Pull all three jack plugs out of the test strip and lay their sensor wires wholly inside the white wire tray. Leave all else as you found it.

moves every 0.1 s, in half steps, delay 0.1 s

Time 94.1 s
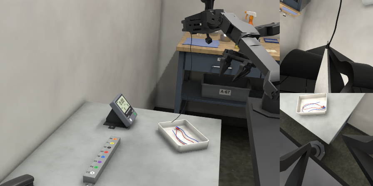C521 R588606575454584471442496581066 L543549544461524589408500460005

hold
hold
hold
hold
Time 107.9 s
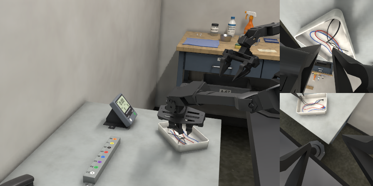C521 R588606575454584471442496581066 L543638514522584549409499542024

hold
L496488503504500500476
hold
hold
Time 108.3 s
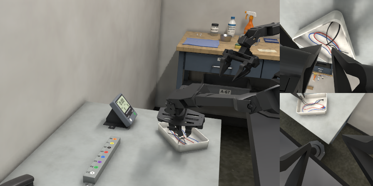C521 R588606575454584471442496581066 L543639515522584549409500542006

hold
L494486503504498502500
L491486513504494505500
L486488526506486510500
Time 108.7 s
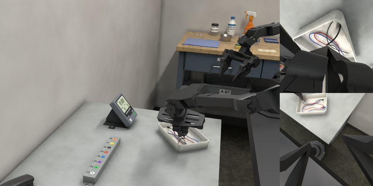C521 R588606575454584471442496581066 L543639515522584549409500542000

L482490547508478515500
L482488568511472522500
L484486580512470524500
L484486585514470528500
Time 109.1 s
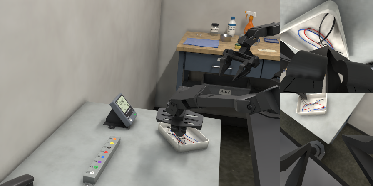C521 R588606575454584471442496581066 L540641520510585552405493529000

L483488579514472525500
L482492572514474525500
L482492559513478523500
L485488549512482520500
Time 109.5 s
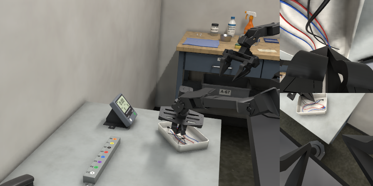C521 R588606575454584471442496581066 L538644530491583555403481513000

L490482536510488515500
L493476526
hold
hold
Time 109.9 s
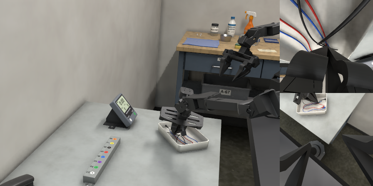C521 R588606575454584471442496581066 L536646534482581556403475506000

hold
hold
hold
hold
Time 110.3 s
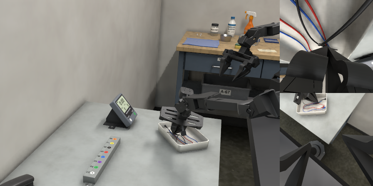C521 R588606575454584471442496581066 L536646534482581556404474506000

hold
hold
hold
hold
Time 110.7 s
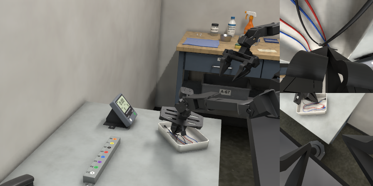C521 R588606575454584471442496581066 L536646534482581556404474506000

hold
hold
hold
hold
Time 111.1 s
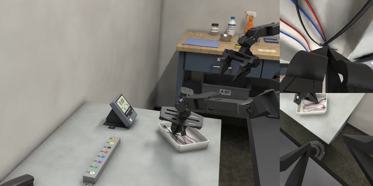C521 R588606575454584471442496581066 L536646534482581556404474506000

hold
hold
hold
hold
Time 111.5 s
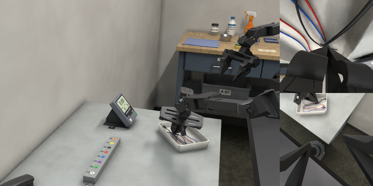C521 R588606575454584471442496581066 L536646534482581556404474506000

hold
hold
hold
hold
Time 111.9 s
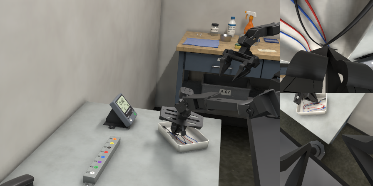C521 R588606575454584471442496581066 L536646534482581556404474506000

hold
hold
hold
hold
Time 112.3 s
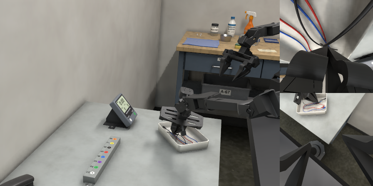C521 R588606575454584471442496581066 L536646534482581556404474506000

hold
hold
hold
hold
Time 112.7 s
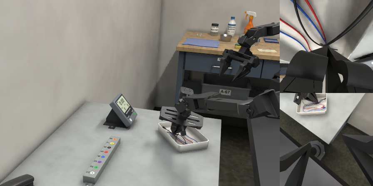C521 R588606575454584471442496581066 L536645534482581556404474506000

hold
hold
hold
hold
